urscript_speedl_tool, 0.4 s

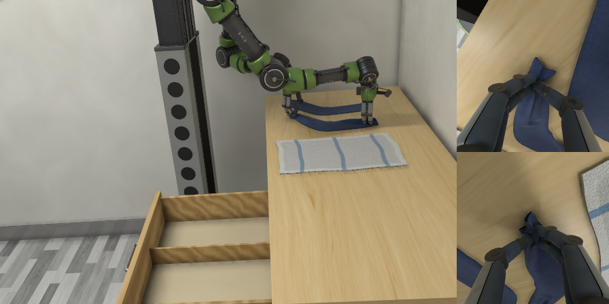R 470 793 1826, 0 100 -1, -38 -1 -93, 0, tips 0 -6 145, 12 9 146, -12 9 146. L 195 792 1973, 0 100 0, 80 0 60, 0, tips 0 8 145, 12 -4 146, -12 -4 147. Base. Camera 1597, -4 43 90, 99 10 0

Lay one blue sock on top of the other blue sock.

speedl(in_tool([-0.041, -0.129, -0.095, 0.00, 0.00, -0.04]), a=5) # right
rq_move(254) # right
set_thumb([0.000, 0.000, 0.000]) # right
set_index([0.000, 0.000, 0.000]) # right
set_middle([0.000, 0.000, 0.000]) # right
speedl(in_tool([0.092, 0.075, -0.097, 0.01, 0.00, -0.04]), a=5) # left
rq_move(255) # left
set_thumb([0.000, 0.000, 0.000]) # left
set_index([0.000, 0.000, 0.000]) # left
set_middle([0.000, 0.000, 0.000]) # left
set_base([0.000, 0.000, 0.000])
